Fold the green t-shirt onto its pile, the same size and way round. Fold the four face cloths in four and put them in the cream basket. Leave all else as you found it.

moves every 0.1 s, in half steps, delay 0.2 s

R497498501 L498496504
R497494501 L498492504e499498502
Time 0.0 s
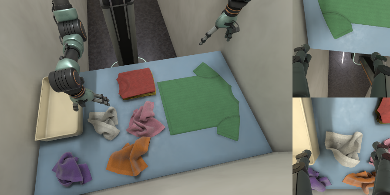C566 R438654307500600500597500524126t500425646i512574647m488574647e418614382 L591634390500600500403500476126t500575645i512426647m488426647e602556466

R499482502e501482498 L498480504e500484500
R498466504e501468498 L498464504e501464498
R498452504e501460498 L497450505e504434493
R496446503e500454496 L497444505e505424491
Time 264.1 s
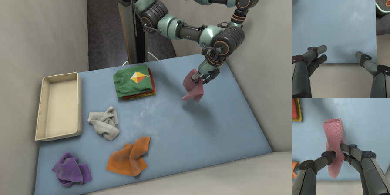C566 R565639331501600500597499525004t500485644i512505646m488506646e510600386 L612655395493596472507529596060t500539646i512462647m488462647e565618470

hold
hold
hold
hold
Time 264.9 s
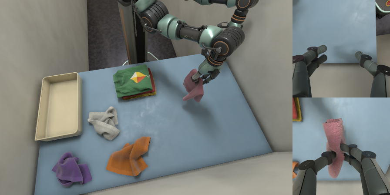C566 R565639331501600500597499525004t500485644i512505646m488506646e510600386 L612655395493596472507529596060t500539646i512462647m488462647e565618470

hold
hold
hold
hold
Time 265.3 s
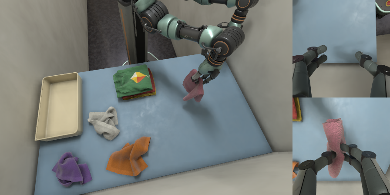C566 R565639331501600500597499525004t500485644i512505646m488506646e510600386 L612655395493596472507529596060t500539646i512462647m488462647e565618470

B499497497
B497488488
R496498500 B493477476
B489465465
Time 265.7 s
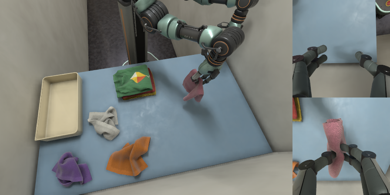C566 R564639331501600500597499525004t500485644i512505646m488506646e509600386 L611655394493596472507529595060t500539646i512462647m488462647e565618470

B485456455
B482447445
B479442439
B478439436
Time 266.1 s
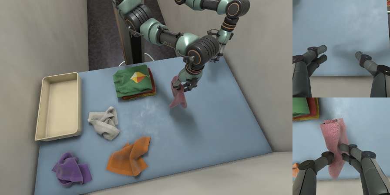C566 R538639320501600500599499516004t500485644i512505646m488506646e488601380 L591655379490596472516529594060t500539646i512462647m488462647e551618458

B477437434
B478438434
B479442439
B481446442
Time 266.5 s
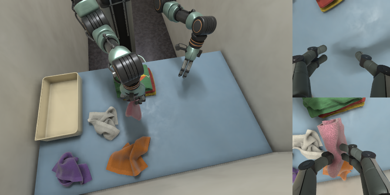C566 R482639307501600500600499497003t500485644i512504646m488506646e445601375 L545655354485596475534529590060t500539646i512462647m488462647e522618440

B484453450
B487462460
B491472472
B495485484
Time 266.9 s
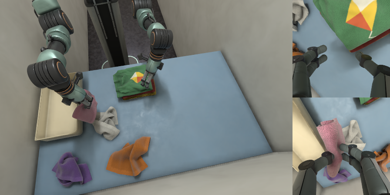C566 R431639303502600500598498480003t500485644i512504646m488506646e407601377 L501655340482596478548528583060t500539646i512462647m488462647e493618428

Rt500526486
hold
hold
hold
